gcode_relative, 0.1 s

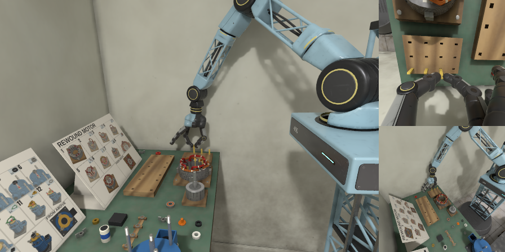R 538 -475 839, 9 -1 -100, 99 -8 9, 2, tips 0 -14 175, 30 116 164, 0 12 177, -30 116 164. Base. Camera 438 639 1292, 10 -95 -30, -99 -10 -4

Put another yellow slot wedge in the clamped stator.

G91 G1 X0.4 Y5.3 Z19.3 A0.0 B0.0 C1.0 S0.3
M100 (index) 0.0 -2.4 1.2
M100 (ring) 0.0 -2.0 1.0
